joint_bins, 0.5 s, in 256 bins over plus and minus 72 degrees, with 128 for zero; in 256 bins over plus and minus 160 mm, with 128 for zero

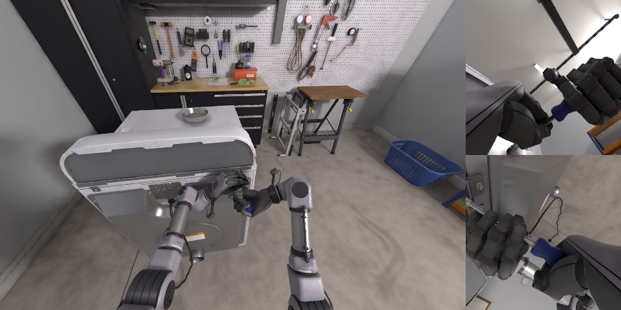R joints 39 -5 93 71 -109 133, 564 7 918, -4 97 25, -9 24 -97, 0, tips 26 53 116, 21 45 91, 5 42 72, -11 36 64, -25 28 65. L joints 49 -4 42 123 -79 -97, 646 -52 902, 19 -98 -3, -1 3 -100, 0, tips 14 -43 123, 21 -49 125, 5 -47 124, -11 -52 122, -29 -53 108. Torso joints 262. Base. Head 0 40. Camera 244 -1 1385, 76 0 -64, 0 -100 0

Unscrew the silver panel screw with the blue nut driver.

128 128 128 128 128 128 48 123 78 141 128 125 130 128 132 140 128 132 142 128 132 138 128 128 129 128 128 128 1 128 128 128 128 128 128 128 128 128 128 129 128 128 128 128 128 128 128 128 128 128
